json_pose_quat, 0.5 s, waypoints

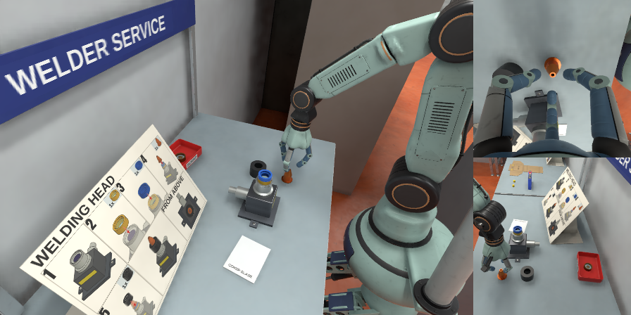R 285 -94 82, 0 0 -100, -74 67 0, 42, tips 0 -29 147, 25 15 147, -25 14 147. Base. Camera 281 631 667, 20 -75 -64, -95 -30 6
{"arm": {"position": [0.285, -0.094, 0.082], "rotation": [0.001, -0.406, 0.914, -0.001], "gripper": 0.042, "thumb": [0.000, -0.029, 0.147], "index": [0.025, 0.015, 0.147], "middle": [-0.025, 0.014, 0.147]}, "base": [0.000, 0.000, 0.000]}

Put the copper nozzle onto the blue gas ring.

{"arm": {"position": [0.285, -0.093, 0.039], "rotation": [0.002, -0.404, 0.915, -0.006], "index": [0.024, 0.014, 0.147], "middle": [-0.024, 0.014, 0.147]}}
